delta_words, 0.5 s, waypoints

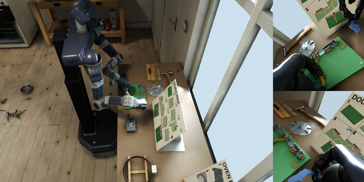R 17 1125 880, -13 96 24, 90 1 44, 4, tips 15 36 124, 23 52 125, 6 57 126, -10 43 56, -22 42 51. L -95 1144 1058, 0 100 0, -100 0 -6, 22, tips 15 -28 124, 23 -66 125, 7 -65 125, -10 -40 66, -21 -39 59. Base. Camera 2077, 0 74 68, 100 0 0

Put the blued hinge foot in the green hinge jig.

R right 17 away 54 ccw 33 close 4t499515495i500498499m499486493r500500500l500500500 L right 0t500501500i500500500m499500500r500499499l500500500 B500500500
